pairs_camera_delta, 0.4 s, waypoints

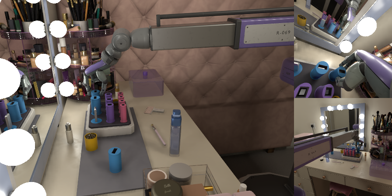R -200 -24 912, 0 92 40, -98 -9 20, 31, tips 16 23 122, 25 70 123, 6 68 123, -7 29 65, -17 31 57. Camera 447, 0 -92 -40

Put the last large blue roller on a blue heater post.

position x=+3 y=-22 z=-18 rotation rx=+0.0 ry=-0.2 rz=-0.1 grip=+14 thumb thumb_x=+0 thumb_y=-6 thumb_z=+0 index index_x=-1 index_y=+8 index_z=+0 middle middle_x=+0 middle_y=+8 middle_z=+0 ring ring_x=-1 ring_y=+1 ring_z=+7 little little_x=-1 little_y=+0 little_z=+8
